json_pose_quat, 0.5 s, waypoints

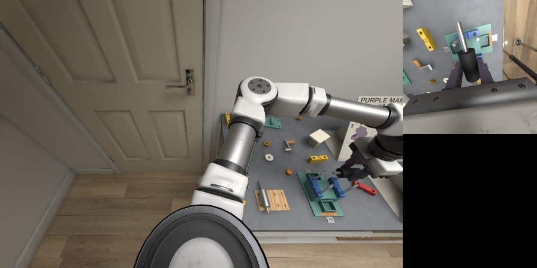R 490 -485 185, -1 0 -100, -100 0 1, 31. Base. Head 0 50. Camera 247 0 671, 64 0 -77, 0 -100 0
{"arm": {"position": [0.490, -0.485, 0.185], "rotation": [0.003, 0.708, -0.706, -0.002], "gripper": 0.031}, "base": [0.000, 0.000, 0.000], "head": [0.001, 0.874]}

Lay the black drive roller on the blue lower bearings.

{"arm": {"position": [0.490, -0.483, 0.124], "rotation": [0.003, 0.708, -0.706, 0.004], "gripper": 0.000}}
